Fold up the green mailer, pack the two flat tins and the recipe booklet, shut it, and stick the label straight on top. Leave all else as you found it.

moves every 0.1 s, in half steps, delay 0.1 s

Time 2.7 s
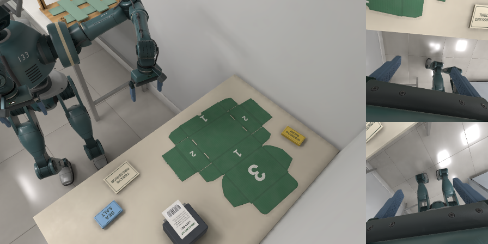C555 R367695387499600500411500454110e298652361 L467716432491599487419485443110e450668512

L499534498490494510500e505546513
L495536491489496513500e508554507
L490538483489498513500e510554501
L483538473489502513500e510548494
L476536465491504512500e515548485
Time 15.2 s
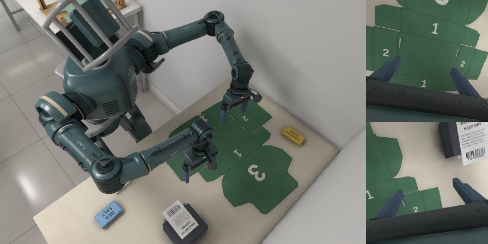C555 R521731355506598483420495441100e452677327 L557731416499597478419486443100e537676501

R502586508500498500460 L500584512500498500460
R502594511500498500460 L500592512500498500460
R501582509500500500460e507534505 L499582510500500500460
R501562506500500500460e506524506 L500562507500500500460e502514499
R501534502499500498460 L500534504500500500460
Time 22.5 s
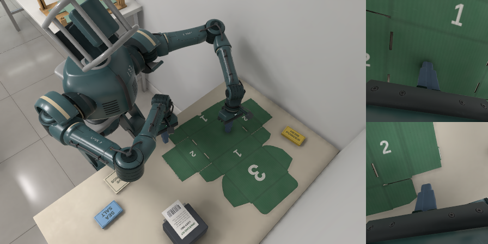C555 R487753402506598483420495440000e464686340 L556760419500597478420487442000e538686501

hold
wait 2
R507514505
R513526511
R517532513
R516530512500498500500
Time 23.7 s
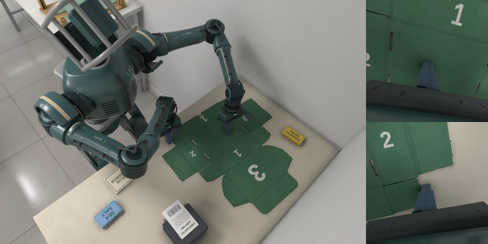C555 R491760405505598482420493440000e466691345 L556760419500598478420487442000e538686500

R515510510
R515508510
R513504506
R510494506
R509482504
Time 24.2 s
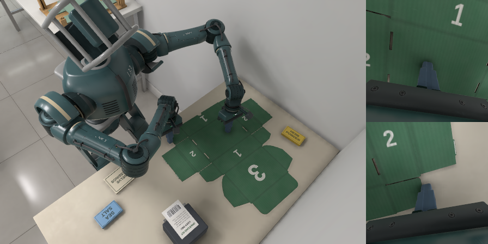C555 R492759406505598482420493440000e467691345 L557760419500598478420487442000e538686501

R513468506
R518460511
R526458517 L498518501
R534456522
R544460528e512474528
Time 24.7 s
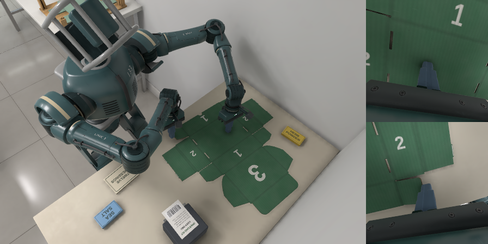C555 R495749409505598482421493440000e468686348 L557760419501597478420487442000e538686501

R550468531 L496518500
R556482537
R558498540502500496500
R553504539504500495500
R551512535505498493500
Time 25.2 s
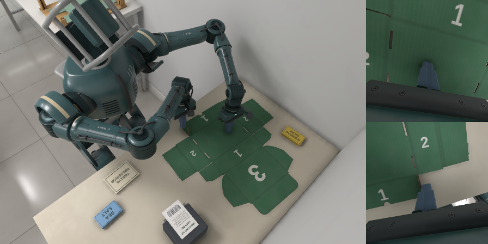C555 R508744419507598484420496440000e472684360 L557760419500597478420487442000e538686501

R546528531507498489500
R539540528509498488500
R528548521511496487500
R520552514511496487500e499524494
R511548507508496491500e498520492
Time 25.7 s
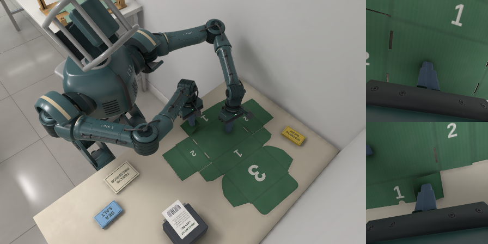C555 R517754425518598492422509438000e473690363 L557760419500597478420487442000e538686501

R506540503507498492500
R503524501
R502514499
R497494495498500504500
R488468488495502507500
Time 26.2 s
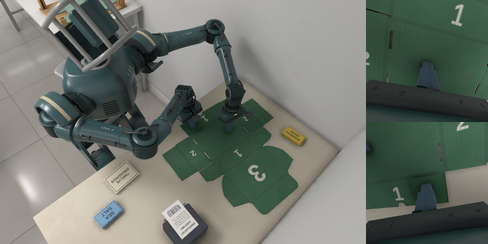C555 R517757426521598494423513438000e473691362 L557760419500597478420487442000e538686501

R474446478493502508500
R460442468493502508500
R453458456493502508500
R453474444494502510500e482472453
R474492427494502510500e478482446
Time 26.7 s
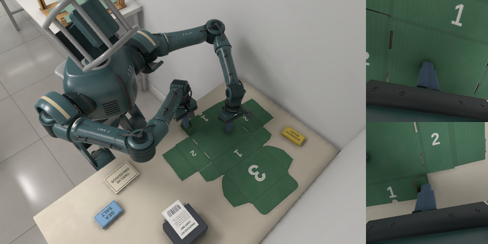C555 R507745416514598489421504438000e470684353 L557760419500597478420487442000e538686501

R500506412495502507500
R522516406497502506500
R532518407
R535518410498500504500
R537518409498500504500
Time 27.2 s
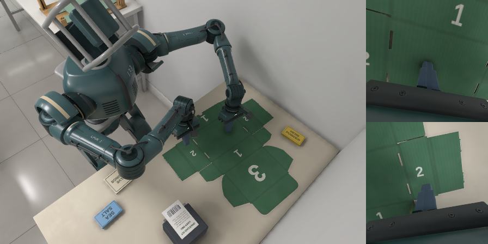C555 R512748392510598485421499439000e463685339 L557760419500597478420487442000e538686501

R538518411498502504500
R538516411
R536516412499500503500e481502476
R532516416499500503500
R528514433
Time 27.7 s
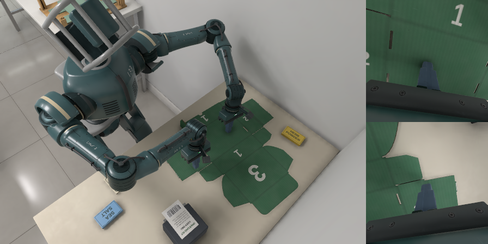C555 R521753368507598484420496440000e458687332 L557760419500597478420487442000e538686501

R524510449498500501500
R513506474
hold
hold
hold
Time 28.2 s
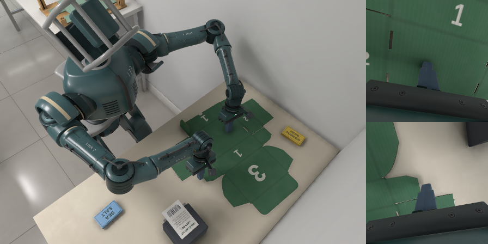C555 R524754361507598483420495440000e457688331 L557760419500597478420487442000e538686501

hold
hold
R504516502500502500500
R506530503
R506532503500502500500
R506526503
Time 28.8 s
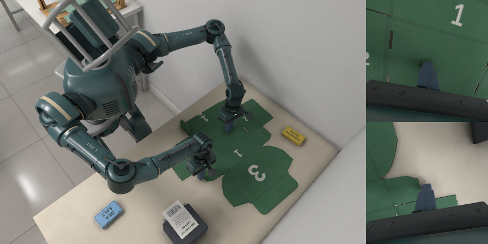C555 R525758362507598483420495441000e458691332 L557760419500597478420487442000e538686501

R507514505
R511504507
R510502506
R506498503
R506496503
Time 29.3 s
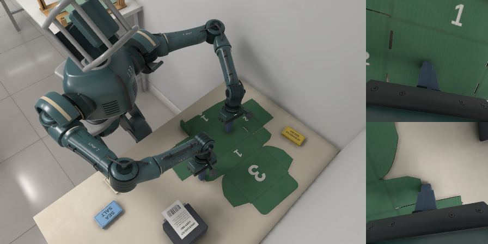C555 R526760363506598483419495441000e460692334 L557760419500597478420487442000e538686501

R506492503
R505484504
R507474505
R511466507e506478506
R516462512e509476511
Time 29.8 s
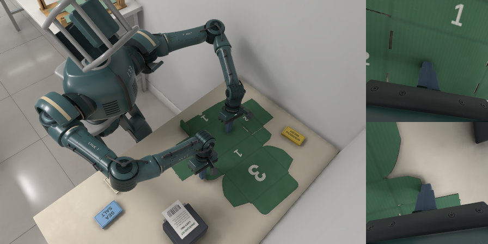C555 R527755363506598482419494441000e460689334 L557760419500597478420487442000e538686501

R522458517e513474518
R529458522e522480529
R540460530
R546468536
R552480537
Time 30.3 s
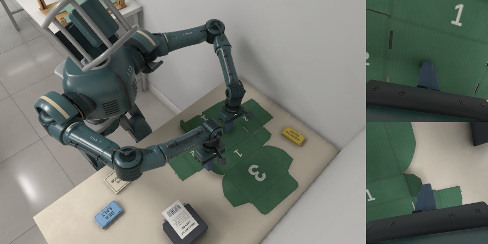C555 R534744369506598483420495441000e465684342 L557760419501597478420487442000e538686501

R554492538
R552502537502500496500
R549514536505498493500
R546528531506498490500
R541538527507498489500
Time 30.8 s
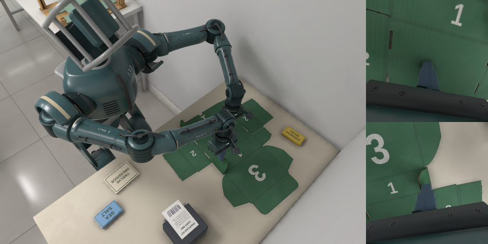C555 R547745378510598486420500440000e472687358 L557760419500597478420487442000e538686501

R531548521511496487500
R522552515511496487500
R513550506509498488500e494524482
R506542503507498492500e492516482
R502524499
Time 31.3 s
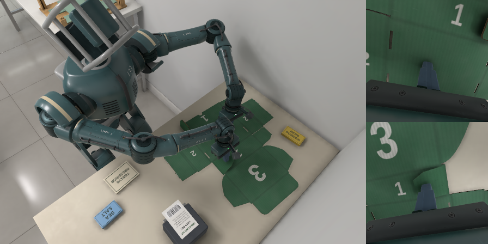C555 R552757382521598494422513439000e472694357 L557760419500597478420487442000e538686501

R499506498
R494480494498500504500
R486456487496502505500
R473440477495502507500
R459442469493502508500
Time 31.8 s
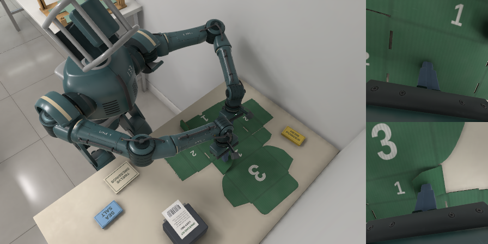C555 R549750379518598492421510439000e470690353 L557760419500597478420487442000e538686501

R449450467493502508500 L496512500
R445460474497502506500 L498504501501500502500
R457462506501500502500e480468465 L515486505502500499500
R473458546504498495500 L537466508504498495500
R491474568503498494500 L566460515507498492500
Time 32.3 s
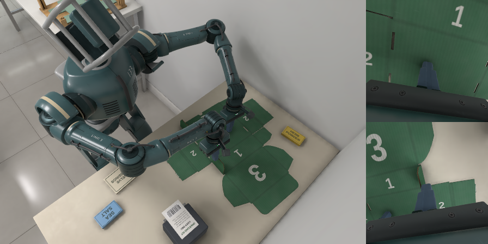C555 R537737379517598491421508439000e465681343 L561757420502598479420489441000e538684501

R505498571504500495500 L586470520509498488500
R512510572504500495500 L595478521511498487500
R511512570504498495500 L597482520511498487500e507486473
R509522564502498496500 L596488514507498489500e512492461
R508536558 L599496507507498492500e513500451
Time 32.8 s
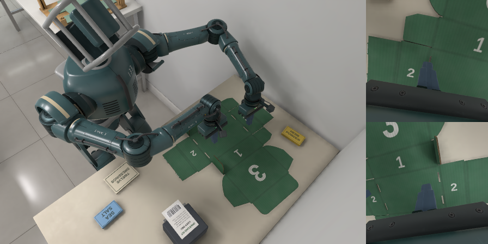C555 R539739398521598494422513439000e470683352 L585751424512598488420503440000e540682494

R507550547501500497500 L595508500e514510441
R504558535 L587516494501500497500
R503552526 L571518491
R502538520 L553514492
R502520511 L529508497
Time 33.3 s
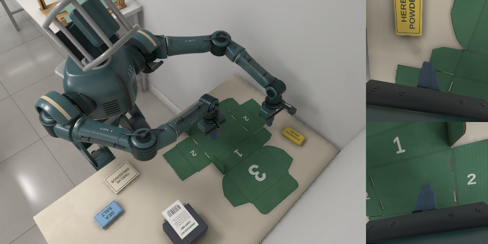C555 R540752407521598494422514439000e473690360 L606754423514598489421505439000e542686478

L509504499
hold
hold
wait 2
R497500499
hold
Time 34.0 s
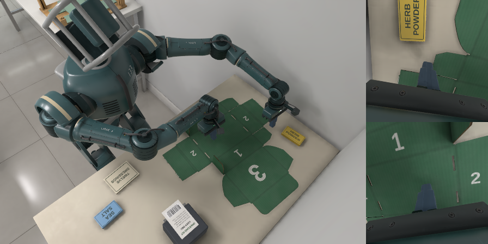C555 R540753408522597495422514439000e473691360 L607754423515598489421505439000e543687477

hold
hold
R499514503 L499512498
R500530504e502510508 L501524497
R500536504 L501530497
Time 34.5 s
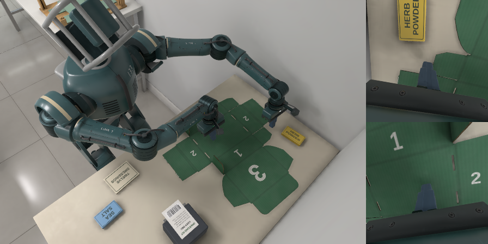C555 R540756408521597494422514439000e473692361 L607756423515598489421505439000e543688476

R499532503 L499528498
R498526501 L498520497
R500522500 L498516497
R500524500 L494512494
L492506493
